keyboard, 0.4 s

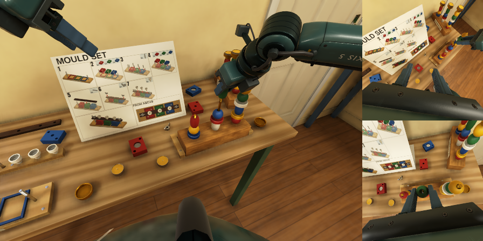R 124 278 414, -22 84 50, 90 -2 43, 28. L -192 122 328, 32 81 48, 84 -1 -55, 51. Base. Camera 501, 0 70 72, 100 0 0

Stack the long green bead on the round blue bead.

R> a1 f21 w1 x5
